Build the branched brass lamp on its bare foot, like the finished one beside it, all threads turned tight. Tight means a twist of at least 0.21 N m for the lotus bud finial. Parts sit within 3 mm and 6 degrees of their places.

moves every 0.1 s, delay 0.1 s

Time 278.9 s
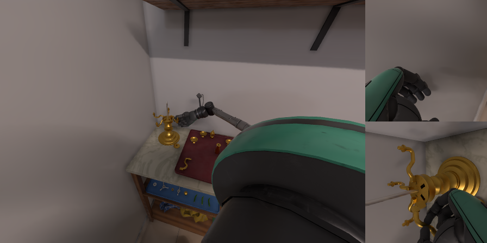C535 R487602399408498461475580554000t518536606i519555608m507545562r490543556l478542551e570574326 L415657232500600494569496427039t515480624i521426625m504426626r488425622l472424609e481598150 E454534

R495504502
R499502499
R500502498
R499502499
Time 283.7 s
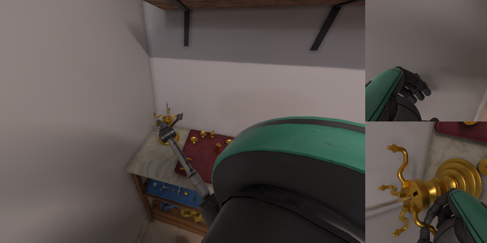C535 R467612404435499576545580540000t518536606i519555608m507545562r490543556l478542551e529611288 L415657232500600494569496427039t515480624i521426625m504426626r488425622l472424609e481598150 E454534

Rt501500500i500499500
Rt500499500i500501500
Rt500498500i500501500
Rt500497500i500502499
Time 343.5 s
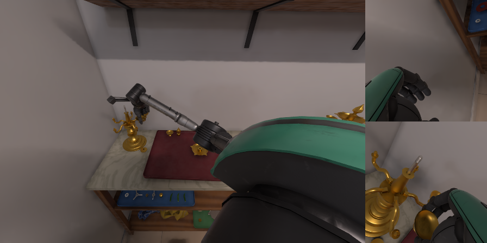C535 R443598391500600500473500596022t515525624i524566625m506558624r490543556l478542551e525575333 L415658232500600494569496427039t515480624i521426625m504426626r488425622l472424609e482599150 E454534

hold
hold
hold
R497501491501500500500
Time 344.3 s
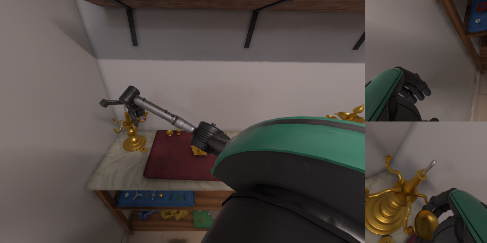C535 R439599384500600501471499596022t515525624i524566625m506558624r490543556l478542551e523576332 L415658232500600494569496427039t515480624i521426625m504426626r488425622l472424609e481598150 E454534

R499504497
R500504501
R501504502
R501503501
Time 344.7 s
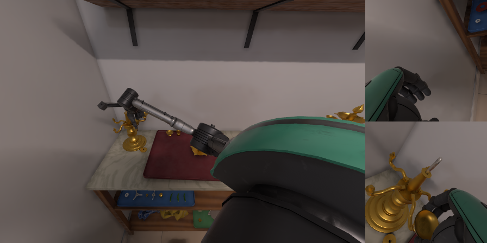C535 R438600383501600501472500596022t515525624i524566625m506558624r490543556l478542551e522577331 L415658232500600494569496427039t515480624i521426625m504426626r488425622l472424609e481598150 E454534

R501503501t502510498i498493498m500498500
R500503501
R500504500
R500503500
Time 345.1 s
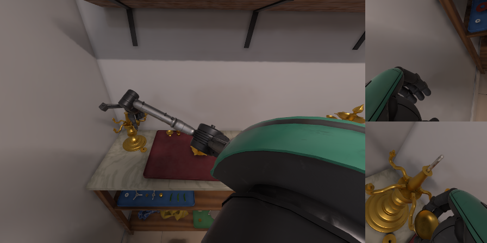C535 R438602383501600501472500596022t515525624i524565625m506558625r490543556l478542551e522578331 L415658232500600494569496427039t515480624i521426625m504426626r488425622l472424609e481599150 E454534

R500503499
hold
hold
hold
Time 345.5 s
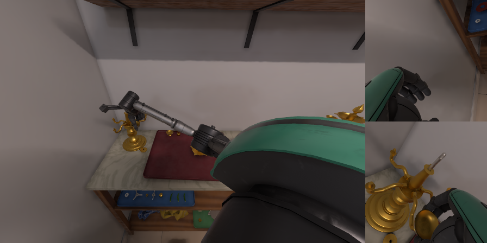C535 R438603383501600501472500596022t516525624i523566625m506558625r490543556l478542551e523578331 L415658232500600494569496427039t515480624i521426625m504426626r488425622l472424609e481598150 E454534

R506499508
R512499516
R514499521499500501500
R513500523
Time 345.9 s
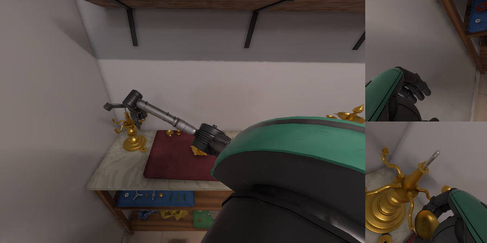C535 R441603388501600501472500596022t516525624i523566625m506558625r490543556l478542551e524578332 L415658232500600494569496427039t515480624i521426625m504426626r488425622l472424609e481599150 E454534

R510500524499500501500
R507499524
R503499524499500500500
R501499525499500500500
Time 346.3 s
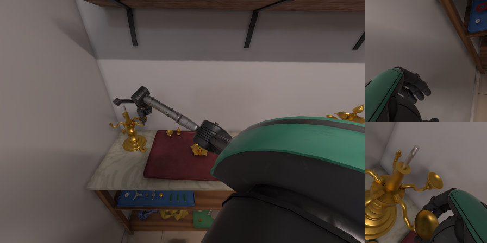C535 R445603397500600499472501596022t516525624i523566625m506558625r490543556l478542551e525576333 L415658232500600494569496427039t515480624i521426625m504426626r488425622l472424609e481598150 E454534

R498499525499500500500t500510498i500494499
R496499524499500500500
R494499523
R492499520500500500500
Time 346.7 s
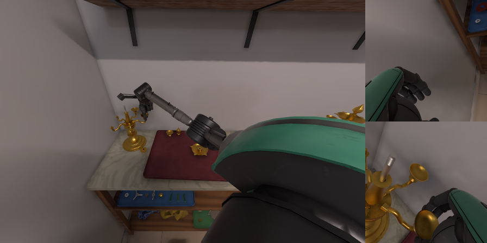C535 R444603408500600496471504596022t515525624i524566625m506558625r490543556l478542551e518570334 L415658232500600494569496427039t515480624i521426625m504426626r488425622l472424609e481598150 E454534

R495499511
R498498503
R500499500
hold
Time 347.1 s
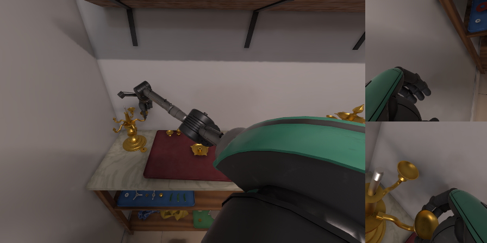C535 R442603412500600496471504596022t515525624i524566625m506558625r490543556l478542551e513566334 L415658232500600494569496427039t515480624i521426625m504426626r488425622l472424609e482598150 E454534

Rt501507499i499495499
Rt500502500i500498500m500499500
Rt500499500i500501500m500501500
Rt500499500i500501500m500502500
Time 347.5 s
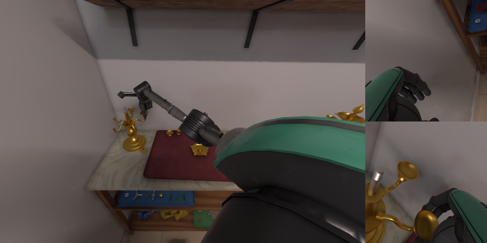C535 R442603412500600496471504596024t515524624i525566625m506558625r490543556l478542551e513566334 L415658232500600494569496427039t515480624i521426625m504426626r488425622l472424609e481598150 E454534

Rt500499500i500502500m500502500
Rt500499500i500502500m500503500
Rt500495500i500506500m500507500r500499501l500499501
Rt501488500i499512500m500517500r500500503l500500503
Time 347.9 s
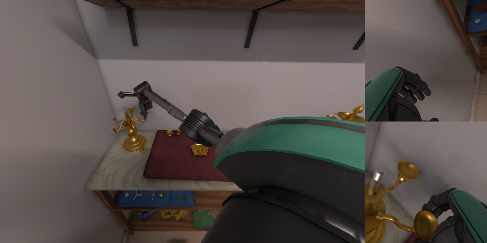C535 R442603412500600496471504596029t514522624i525569625m506561625r490543556l478542551e513566334 L415658232500600494569496427039t515480624i521426625m504426626r488425622l472424609e481598150 E454534

Rt501483500i499516500m500521500r500499505l500499504
Rt500489500i499510500m500516500r500499503l501497504
Rt500497500r500497504l501498505
Rt500503500r500499504
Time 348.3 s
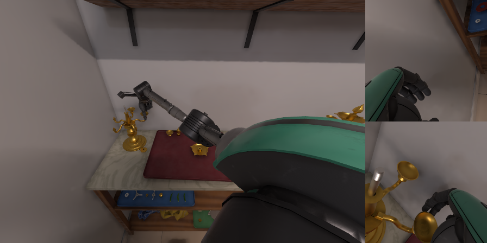C535 R442603412500600496471504596062t515506624i524585626m506583626r490542561l478539556e513566334 L415658232500600494569496427039t515480624i521426625m504426626r488425622l472424609e481599150 E454534

Rt500503500r500499505
Rr500500502l500500501
Rr500500502
hold
Rl501500501
R500498500
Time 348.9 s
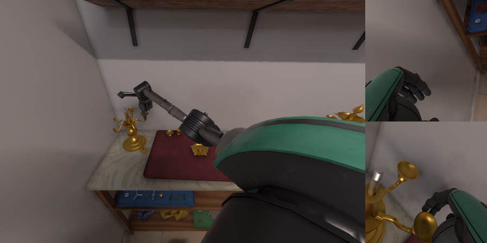C535 R442603412500600496471504596060t515509624i524585626m506584625r490540566l478539559e513566334 L415658232500600494569496427039t515480624i521426625m504426626r488425622l472424609e481599150 E454534

R500489500
R500477500
R500466500
R504464499499501499500
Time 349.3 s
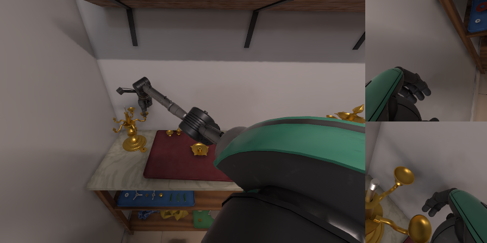C535 R442597412500600496471504596060t515509624i524585626m506584625r490540567l479539560e512564335 L415658232500600494569496427039t515480624i521426625m504426626r488425622l472424609e481598150 E454534

R519478495499504499500e519499506
R536497491500507500500
R547512489500508500500
R550517489500508500500
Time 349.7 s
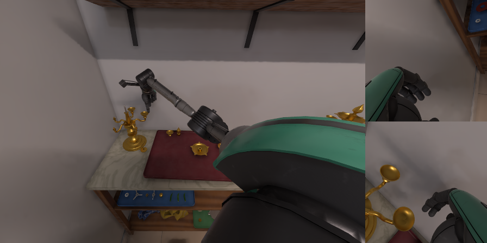C535 R452590410500600496478503598060t515509624i524585626m506584625r490540567l479539560e520564337 L415657232500600494569496427039t515480624i521426625m504426626r488425622l472424609e482598150 E454534

R550520488500508500500
R548521488500509500500
R548521488500509499500
R549521488499509499500
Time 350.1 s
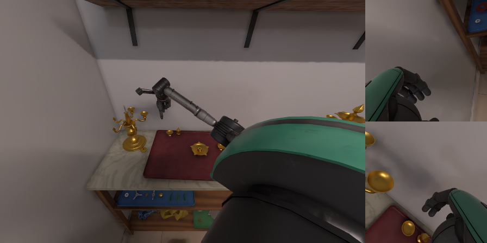C535 R473598405499600498491502600060t515509624i524585626m506584625r490540567l479539560e541573336 L415657232500600494569496427039t515480624i521426625m504426626r488425622l472424609e481598150 E454534

R549520488499508500500
R549520489500508500500e548494488
R549520489500509499500
R549520488499509499500
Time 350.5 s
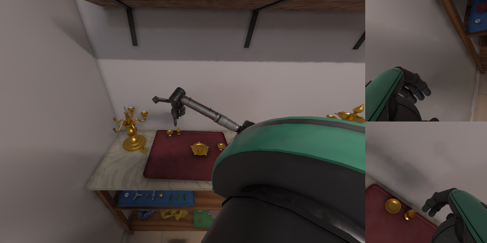C535 R493606400499600498503502600060t515509624i524585626m506584625r490540567l479539560e561574331 L415657232500600494569496427039t515480624i521426625m504426626r488425622l472424609e481598150 E454534

R547519488499508500500
R546519489500508500500
R544518489500508499500e530494479
R544519489500508499500e524512473
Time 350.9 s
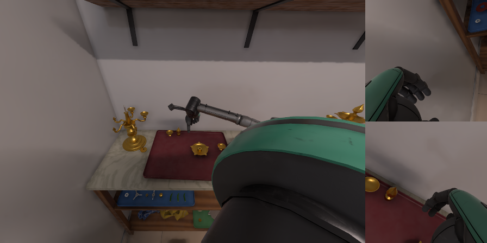C535 R513614396499600499516501599060t515509624i524585626m506584625r490540567l479539560e580565325 L415657232500600494569496427039t515480624i521426625m504426626r488425622l472424609e481598150 E454534

R547521489500508499500
R549520489500509499500
R549519489500509499500
R549520489500509499500
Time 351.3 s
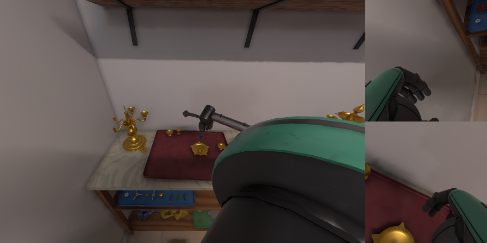C535 R534622391499600499528501596060t515509624i524585626m506584625r490540567l479539560e590571312 L415657232500600494569496427039t515480624i521426625m504426626r488425622l472424609e481598150 E454534

R548520489500509499500
R548519489500509500500e512508467
R546519489501508500500e510505470
R544518489501508499500e508504473
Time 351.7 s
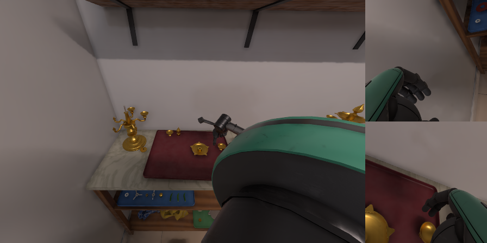C535 R554631387499600499540501592060t515509624i524585626m506584625r490540567l479539560e595577297 L415657232500600494569496427039t515480624i521426625m504426626r488425622l472424609e481598150 E454534

R536515491500506499500
R527510494500505499500
R515506497
hold
